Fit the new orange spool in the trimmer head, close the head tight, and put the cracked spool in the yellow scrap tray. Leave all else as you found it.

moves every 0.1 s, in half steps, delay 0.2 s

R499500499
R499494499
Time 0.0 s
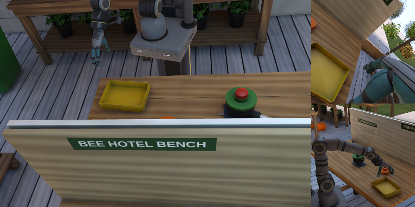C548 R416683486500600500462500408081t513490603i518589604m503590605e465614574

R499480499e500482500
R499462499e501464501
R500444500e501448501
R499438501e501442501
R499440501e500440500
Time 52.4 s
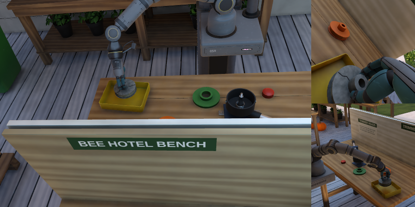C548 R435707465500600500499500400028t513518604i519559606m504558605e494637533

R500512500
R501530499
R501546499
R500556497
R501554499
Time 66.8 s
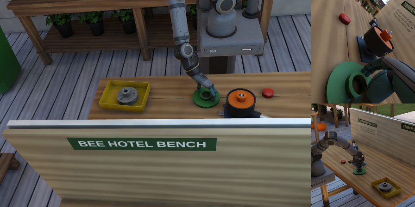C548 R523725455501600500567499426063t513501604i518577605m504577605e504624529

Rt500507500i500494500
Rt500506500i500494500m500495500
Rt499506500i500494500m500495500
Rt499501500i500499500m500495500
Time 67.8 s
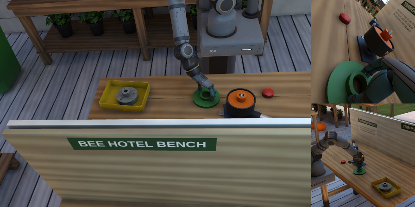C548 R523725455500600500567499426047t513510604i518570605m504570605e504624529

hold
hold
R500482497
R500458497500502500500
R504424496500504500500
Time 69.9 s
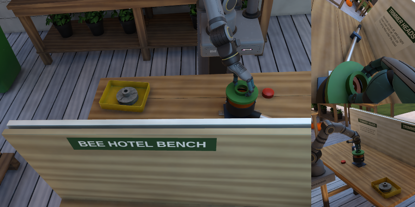C548 R553696431500600500559500419046t513510604i518569605m503569605e527611519

hold
hold
R499502501
R499506504
R499510504
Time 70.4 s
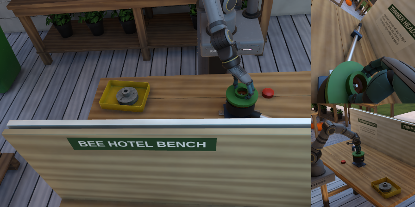C548 R553699431500600500558500419046t513510604i518569605m503569605e527612517

R500512503
R500512500
R500512500
hold
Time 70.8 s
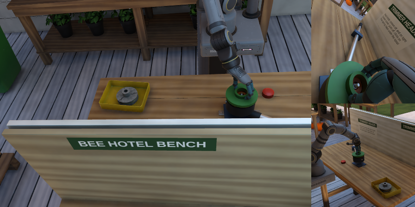C548 R553700431500600500558500419046t513510604i518569605m503569605e526612517

hold
hold
R499500499
hold
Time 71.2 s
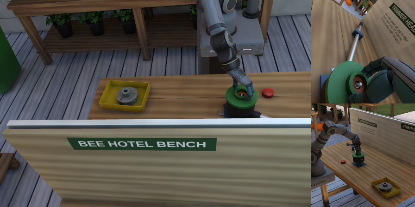C548 R553701431500600500558500419046t513510604i518569605m503569605e526613517

hold
R500508500t502525495i499483498m501492499
R500516500t503536489i499476495m501488497
R500524500t504538488i499474494m501487497
R499524499t504539488i500473494m501486497
R499524499t504539487
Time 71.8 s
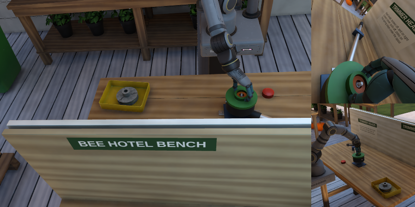C548 R553703431500600500558500419045t513511604i517569605m503569605e525613516

R500522500
R500526500
R500528500
hold
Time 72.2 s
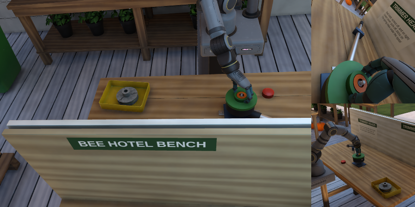C548 R553705431500600499558499418045t513511604i519569605m504568605e524615515

hold
R501516501
R501508501
R501500501
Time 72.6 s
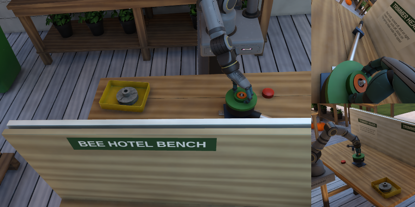C548 R553705431500600499558499418045t513511604i519569605m504568605e524615514

R501494501
R501494501
hold
hold
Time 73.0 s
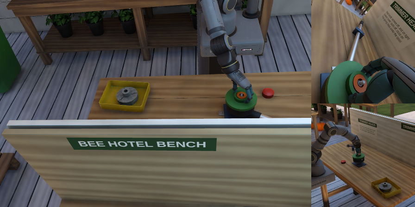C548 R553704431500600500558500418045t513511604i519569605m504568605e525615515

hold
R501498501t501521496i499486498m500493498
R501500501500498500500t500500499i500499500m500499500
Rt500499500i500501500m500501500
Rt500499500i500501500m500502500
Rt500499500i500502500m500502500
Rt500498500i500502500m500503500
Rt501491500i500508500m500508500
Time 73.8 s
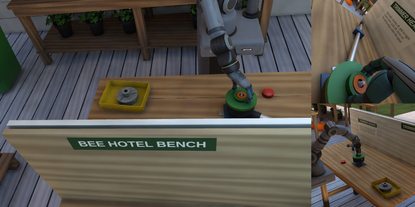C548 R553704431500600500558500419050t512508604i519571605m504571605e525614515

Ri499508500m500509500
Rt500495500i499504500m500505500
R499498499t500499500i499500500m500499500
R500484500t500501500m500498500
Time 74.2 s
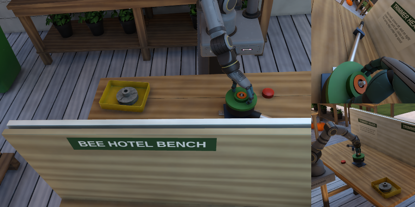C548 R553704431500600500558500419066t513500604i518579605m504579605e525614515

R500468500i500499500
R504450504500492500500
R513440509500480500500t500503500m500499500
R535452524500460500500t500506500i500496500m500495500
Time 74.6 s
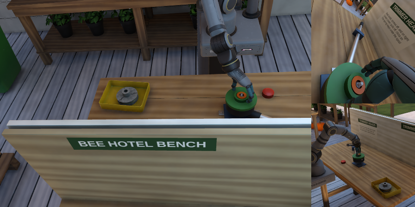C548 R553702431500600500559500419064t513501604i518578605m504578605e525614516

R561472537500440500500
R580500549500426500500i500496500m500496500
R591520554500418500500t500508500i500496500
R593538556500416500500t500501500i500498500
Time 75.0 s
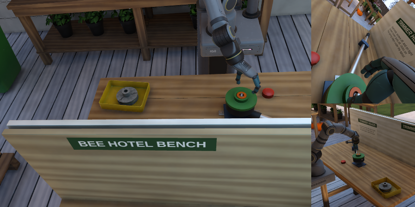C548 R559695435500600500575500433055t513506604i518574605m504573605e526612519

R593548556500414500500
R589560554501414499500
R583568552501414499500
R573576545501418499500
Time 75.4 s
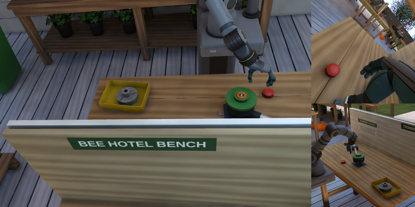C548 R574701443499600500596500473051t513508604i518572605m504572605e522617514

R561580537500422500500
R545574528500434500500
R529564519500446500500
R515544511500464500500
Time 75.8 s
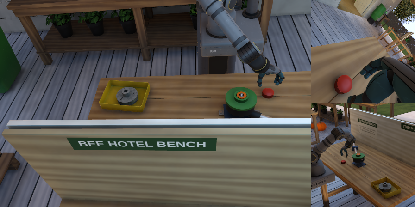C548 R585712450500600500599500517052t513507604i518572605m504572605e522626502

hold
hold
hold
hold
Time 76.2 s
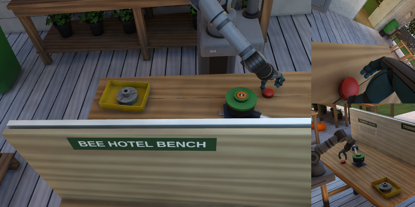C548 R588719452500600500593500536052t513507604i518572605m504572605e524634495

R499518501
R499536501
R497548500
R497546500
R497532500
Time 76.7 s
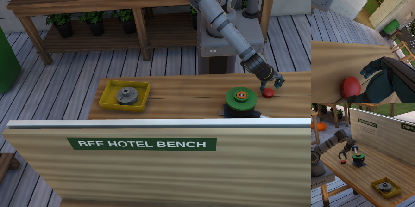C548 R588721452500600500593500536052t513507604i518572605m504572605e524635494

hold
hold
R500502500t500503500i500498500m500497500
Rt500505500i500496500m500495500
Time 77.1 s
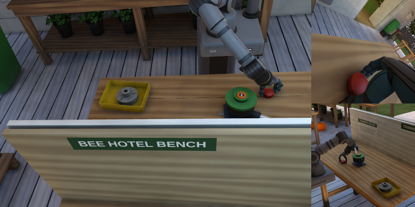C548 R587727452500600500593500536052t513507604i518572605m504572605e524638492

Rt500505500i500496500m500495500
Rt500505500i500495500m500495500
Rt500504500i500495500m500495500
Rt500499500i500499500m500495500
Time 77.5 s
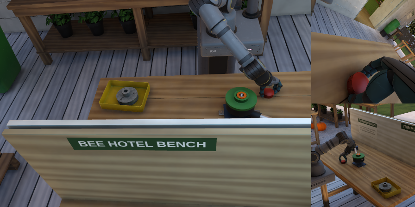C548 R587728452500600500593500536045t513511604i518568605m504568606e524638492

Rt500502500i500498500m500499500
Rt500510499i500495499m500498499
Rt501517498i500491499m500497499
Rt501517497i500490498m500495498
Rt501517497i500488498m500493498
hold
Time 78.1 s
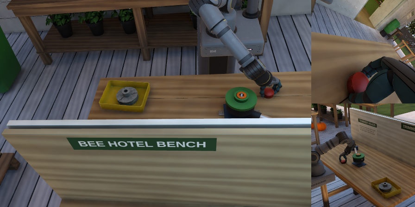C548 R588728452500600500593500536039t513513604i518566605m504565605e524638492

Ri499488498
hold
hold
R499480499500496500500
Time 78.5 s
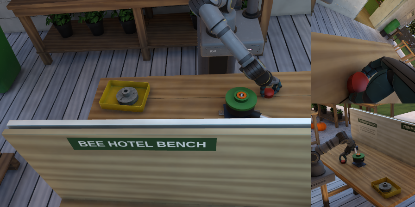C548 R588728452500600500593500536038t513514604i518565605m504564605e524638492

R497460497500492500500
R490428493500482500500
R477404487500472500500
R458386475500462500500
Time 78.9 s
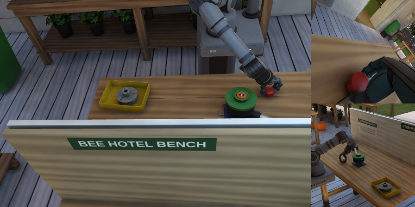C548 R587725452500600500592500538038t513514604i518565605m503564605e524637493

R438382462501454499500
R419388450501450499500
R404400442501448499500
R391416435500450500500
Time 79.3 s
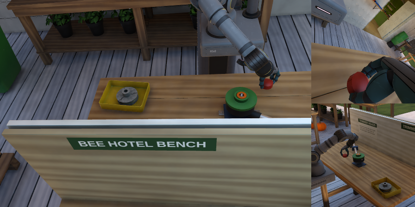C548 R581708448500600500583500556038t513514604i518565605m503564605e525633495

R387434431500450500500
R393460434501454501500
R404484442501460501500
R429508459500468503500
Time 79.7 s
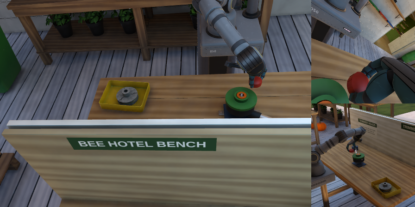C548 R565695438501600499565500576038t513514604i518565605m503564605e527637491

R452522472500476503500
R474522487
hold
R494506497
